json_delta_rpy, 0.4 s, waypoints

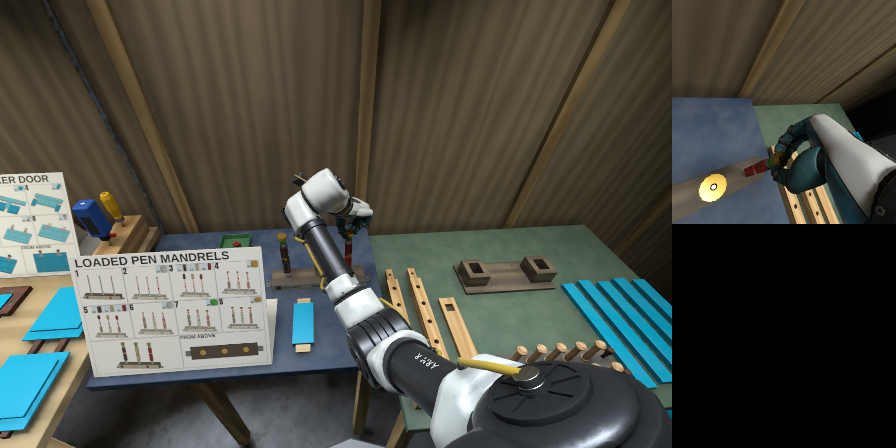R 538 -405 1006, 1 1 -100, 26 -97 0, 16, tips 16 31 124, 24 63 125, 6 61 125, -10 43 56, -22 42 51. Base. Head -33 41. Camera 63 -50 1557, 63 -41 -66, -55 -84 0

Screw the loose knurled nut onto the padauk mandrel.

{"arm": {"position": {"x": 1.3, "y": -0.1, "z": 0.4}, "rotation": {"roll": -0.4, "pitch": 0.4, "yaw": -45.0}, "grip": 0.02, "thumb": {"thumb_x": 2.4, "thumb_y": 13.9, "thumb_z": -4.0}, "index": {"index_x": -2.2, "index_y": -8.4, "index_z": -2.6}, "middle": {"middle_x": 0.0, "middle_y": -5.1, "middle_z": -1.1}, "ring": {"ring_x": -0.2, "ring_y": 0.3, "ring_z": -0.2}, "little": {"little_x": 0.4, "little_y": 0.0, "little_z": 0.0}}}
